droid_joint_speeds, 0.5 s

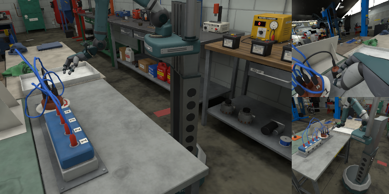R joints -5 42 127 -47 63, 615 87 1017, 49 58 -64, 76 -65 -1, 11, tips 15 29 124, 15 65 125, 6 43 74. Torso joints 767. Base. Camera 415 1296 1414, -17 -88 -45, -98 21 -5

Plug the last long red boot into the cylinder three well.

[-0.02, -0.10, 0.12, -0.02, -0.04, 0.69, 0.000, -0.036, 0.000, 0.000, 0.037, 0.000, 0.000, 0.000, 0.000, 0.000, 0.000, 0.000, 0.000]
